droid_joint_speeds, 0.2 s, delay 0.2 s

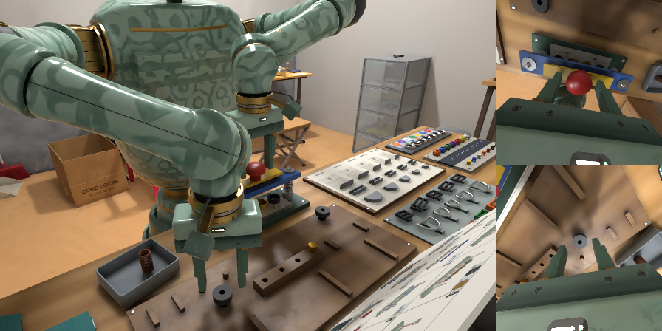R joints 109 33 -117 84 -103 82 -123, 562 -207 858, -2 0 -100, -54 -84 1, 46. L joints 118 8 -109 105 126 -83 114, 410 -17 924, 0 0 -100, -2 -100 0, 60. Torso joints 264. Base. Camera 857 -382 1199, -71 55 -43, 62 78 -2

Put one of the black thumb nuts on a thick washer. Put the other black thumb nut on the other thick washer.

[0.00, 0.00, 0.00, 0.00, 0.00, 0.00, 0.00, 0.58, 0.17, 0.03, 0.09, -0.02, 0.24, -0.12, -0.03, 0.45, 0.000, 0.000, 0.000, 0.00]
